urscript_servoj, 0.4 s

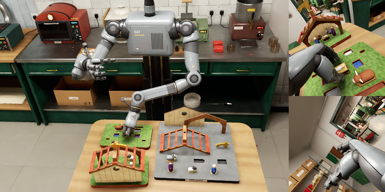R joints 27 31 0 99 -85 35 -137, 614 -106 603, 12 98 17, 98 -15 13, 96, tips 17 -13 122, 29 106 123, 6 107 125, -18 107 121. L joints 28 17 -73 89 -6 -61 94, 481 -109 58, 1 -27 -96, -100 -2 0, 44, tips 17 -16 124, 26 -77 125, 6 -77 125, -13 -40 66. Torso joints 869. Base. Camera 1660 284 1251, -78 -18 -60, -17 98 -7
servoj([0.4745, 0.5373, 0.0013, 1.7333, -1.4756, 0.6126, -2.3972]) # right
rq_move(0) # right
set_thumb([0.017, -0.013, 0.122]) # right
set_index([0.029, 0.106, 0.123]) # right
set_middle([0.006, 0.107, 0.125]) # right
set_ring([-0.018, 0.107, 0.121]) # right
servoj([0.4889, 0.2908, -1.2795, 1.5474, -0.1078, -1.0676, 1.6424]) # left
rq_move(138) # left
set_thumb([0.017, -0.016, 0.124]) # left
set_index([0.026, -0.077, 0.125]) # left
set_middle([0.006, -0.077, 0.125]) # left
set_ring([-0.013, -0.040, 0.066]) # left
set_torso([0.869])
set_base([0.000, 0.000, 0.0000])

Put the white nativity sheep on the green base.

servoj([0.5176, 0.4782, -1.1817, 1.7809, 0.0162, -1.1265, 1.5552]) # left
rq_move(167) # left
set_thumb([0.017, -0.022, 0.124]) # left
set_index([0.026, -0.072, 0.125]) # left
set_middle([0.006, -0.072, 0.125]) # left
set_ring([-0.013, -0.041, 0.066]) # left
